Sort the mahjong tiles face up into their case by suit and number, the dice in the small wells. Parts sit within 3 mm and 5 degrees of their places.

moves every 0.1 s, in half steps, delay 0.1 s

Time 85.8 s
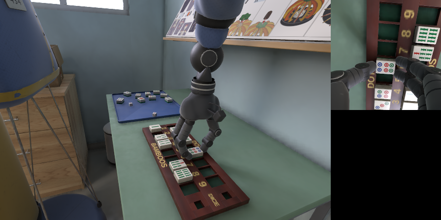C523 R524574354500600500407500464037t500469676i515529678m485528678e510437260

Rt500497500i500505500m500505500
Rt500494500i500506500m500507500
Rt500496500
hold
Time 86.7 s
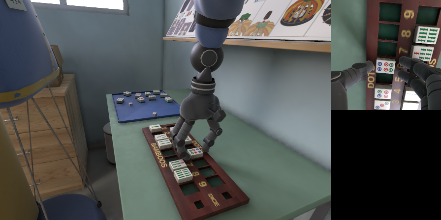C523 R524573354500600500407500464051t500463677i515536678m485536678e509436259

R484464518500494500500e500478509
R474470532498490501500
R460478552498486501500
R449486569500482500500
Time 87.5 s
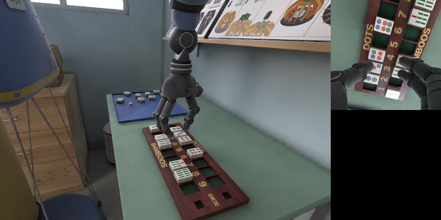C523 R509565373500600500415500447051t500463677i515536678m485536678e518430278

R433498586501476502500e530502597
R433496586501476502500
R433498586501476502500
R433498586500476500500
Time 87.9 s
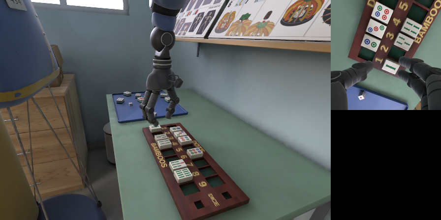C523 R494565394500600500427500431051t500463677i515536678m485536678e526430308

R432498585500476500500e515502610
R433498586501474502500e508500612
R433498586501474502500e505504606
R433498586502476499500e500508609
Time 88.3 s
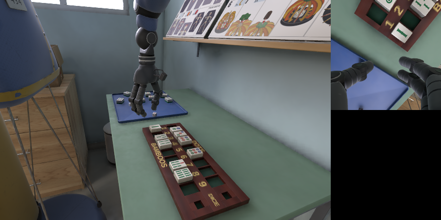C523 R482565410500600499439499420051t500463677i515536678m485536678e528429328

R432498585502476499500e495508608
R435498585500476500500e489504609
R433498586500476500500e484504609
R433498586500476500500e480510606
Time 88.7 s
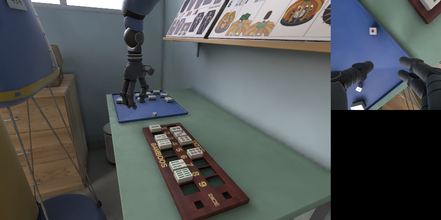C523 R468565428500600499455500411051t500463677i515536678m485536678e527430354

R433498586501476502500e477508599
R434498584503476501500
R434498584502476499500
R437504580500478500500
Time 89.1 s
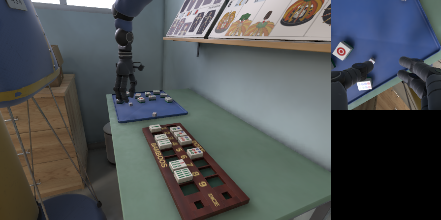C523 R455565446500600500472500404051t500463677i515536678m485536678e521431378

R445516571500480500500
R459524554503484501500
R472522536503490501500
R484512518
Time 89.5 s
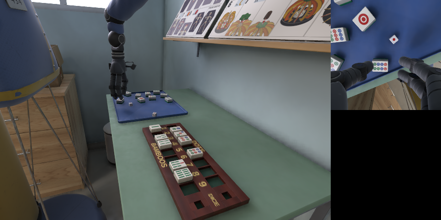C523 R443569461500600499486499401051t500463677i515536678m485536678e514435396

R492504507502498499500
hold
R497498499500500500500
hold
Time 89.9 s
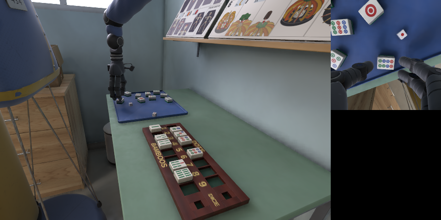C523 R441570464500600500488500401051t500463677i515536678m485536678e512436399

hold
hold
hold
R499500498
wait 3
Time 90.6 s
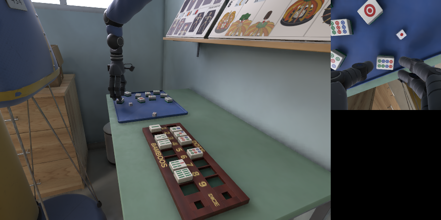C523 R441571463500600500488500401051t500463677i515536678m485536678e513437399

R499514503t500505500i500495500m500494500e501508502
R500528504e498514508
R499524507t500505500i500495500e502516504
R498510508t500505500i500495500m500494500
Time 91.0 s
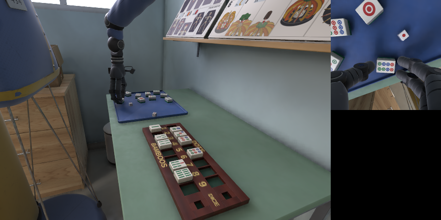C523 R442575464500600500488500401042t500467677i515532678m485532678e512438400

Rt500505500i500495500m500494500
Rt500505500i500495500m500494500
R498498501t500502499i500499499m500498499
Rt500505498i500497498m500497498
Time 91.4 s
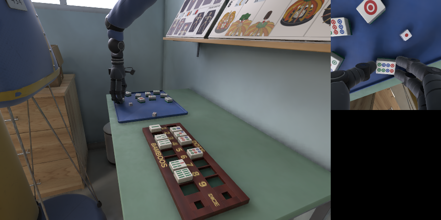C523 R442575465500600500488500401037t500470677i515529678m485528679e512439400

Rt500506498i500496499m500496498
hold
R498488501m500495499
R499476498
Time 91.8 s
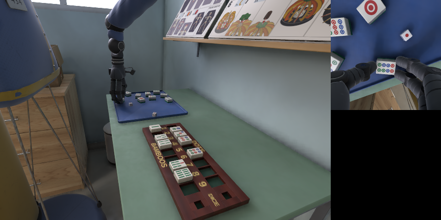C523 R442575465500600500488500401036t500470676i515529678m485529678e512439401

R502464495500502500500
R507458487500504500500
R517460473500508500500
R531468456500512500500
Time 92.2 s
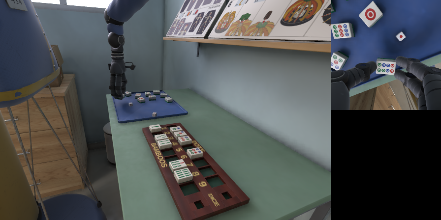C523 R443568463500600500486500401036t500470676i515529678m485528678e513435398

R541478437500516500500
R552486424500518500500
R556492415498520501500e536490399
R560494413498522501500e534490391
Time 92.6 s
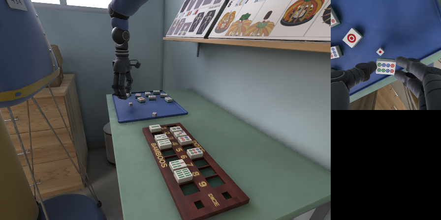C523 R453564449500600501474501403036t500470676i515529678m485528678e519431382

R561496412499522498500e533496384
R561498412499522498500e527498383
R560498410497522499500e522498381
R560498410498522501500e515494376
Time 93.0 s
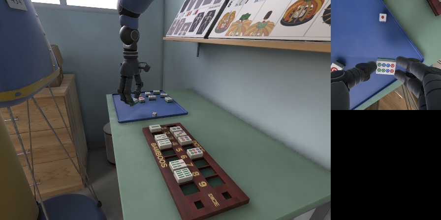C523 R466564429500600501459501409036t500470676i515529678m485528678e526429358

R560498413500522500500
R560498410499524498500
R560498413497524499500
R560498413497522499500e493500374
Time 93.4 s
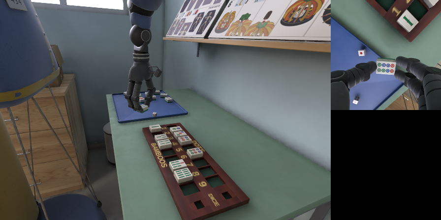C523 R480564410500600501444501417036t500470676i515529678m485528678e528429331

R560498413498522501500e486498373
R561496412500522500500e478498371
R561498412499522498500
R559498411499522498500
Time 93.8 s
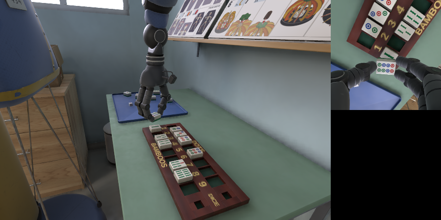C523 R493564391500600501431500428036t500470676i515529678m485528678e525428303

R560498413497522499500
R561496412497522499500e461508391
R561496412499524498500e455504392
R560496410499524498500e452506394
